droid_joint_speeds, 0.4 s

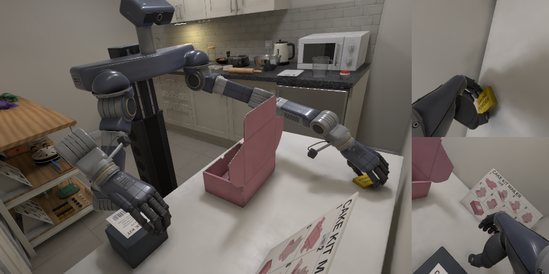R joints 59 39 -17 110 52 -106 -24, 440 -381 142, 17 5 -98, 95 26 17, 65, tips 15 7 124, 21 86 126, 4 87 126, -13 87 122, -27 89 109. L joints 15 72 -68 31 43 -38 -15, 791 223 16, 30 40 -86, -86 50 -7, 40, tips 14 -19 124, 21 -74 125, 4 -74 125, -12 -69 122, -28 -71 109. Torso joints 553. Base. Camera 828 -572 546, -62 65 -45, 76 65 -11

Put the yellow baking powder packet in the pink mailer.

[0.00, 0.00, 0.00, 0.00, 0.00, 0.00, 0.00, 0.33, 0.000, 0.000, 0.000, 0.000, 0.000, 0.000, 0.000, 0.000, 0.000, 0.000, 0.000, 0.000, 0.000, 0.000, 0.000, 0.03, 0.01, 0.00, 0.08, -0.02, -0.06, 0.04, 0.74, -0.001, 0.013, 0.004, -0.001, -0.003, 0.001, 0.002, -0.005, 0.001, 0.000, 0.000, 0.000, 0.000, 0.000, 0.000, 0.000, 0.000, 0.000, 0.000]
